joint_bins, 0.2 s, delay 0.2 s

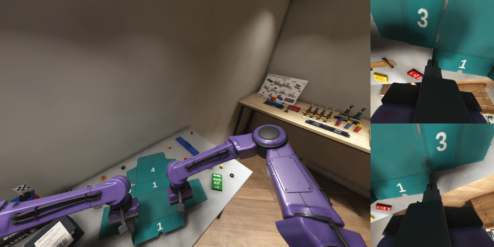R joints 101 31 61 114 -52 -81 97, 351 -79 63, -25 0 -97, 1 -100 0, 2. L joints 97 44 64 119 -56 -87 96, 349 132 63, -26 -1 -97, 1 -100 0, 2. Torso joints 806. Base. Camera 132 -27 689, 78 -24 -58, -30 -95 0

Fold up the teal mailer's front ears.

112 103 122 69 192 74 119 0 115 102 122 71 192 80 118 1 127 128 128 128
